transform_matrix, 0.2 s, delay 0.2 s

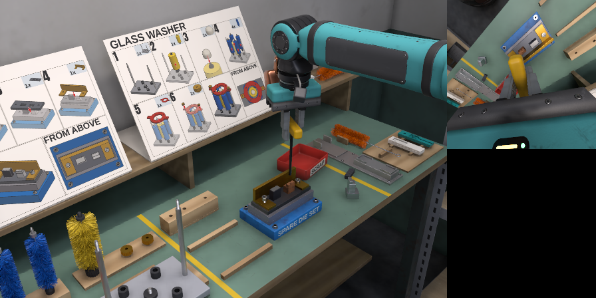R 702 -7 216, 0 1 -100, 42 91 1, 19. Camera 18 713 749, 69 -53 -50, -62 -78 -4
matrix: -0.908 0.420 0.001 0.702 0.420 0.907 0.006 -0.007 0.002 0.006 -1.000 0.216; gripper: 0.019

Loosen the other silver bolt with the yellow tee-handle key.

matrix: -0.175 0.985 0.002 0.703 0.985 0.175 0.004 -0.030 0.003 0.002 -1.000 0.214; gripper: 0.000
